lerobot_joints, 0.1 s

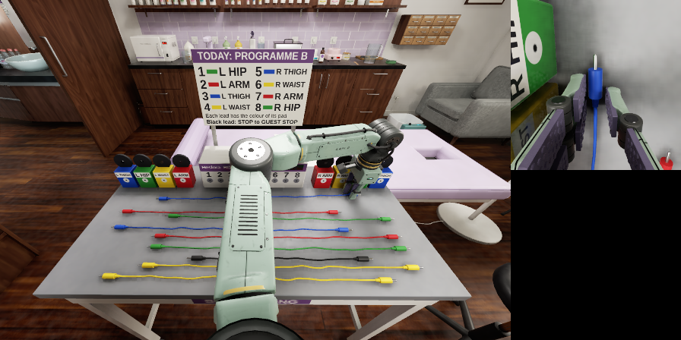R joints -7 100 89 85 -93 -88 10, 719 -344 22, 13 -3 -99, -99 -2 -13, 18. Torso joints 590. Base. Head 0 39. Camera 242 0 511, 78 0 -63, 0 -100 0
{"j1.pos": -7.2, "j2.pos": 99.9, "j3.pos": 89.4, "j4.pos": 85.4, "j5.pos": -93.1, "j6.pos": -88.2, "j7.pos": 10.4, "grip.pos": 15, "t1.pos": 590.0, "forward.pos": 0.0, "left.pos": 0.0, "turn_left.pos": 0.0, "pan.pos": -0.1, "tilt.pos": 39.0}

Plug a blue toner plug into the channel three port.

{"j1.pos": -7.0, "j2.pos": 100.0, "j3.pos": 89.3, "j4.pos": 85.2, "j5.pos": -93.1, "j6.pos": -88.2, "j7.pos": 10.4, "grip.pos": 0, "t1.pos": 590.1, "forward.pos": 0.0, "left.pos": 0.0, "turn_left.pos": 0.0, "pan.pos": -0.1, "tilt.pos": 39.0}
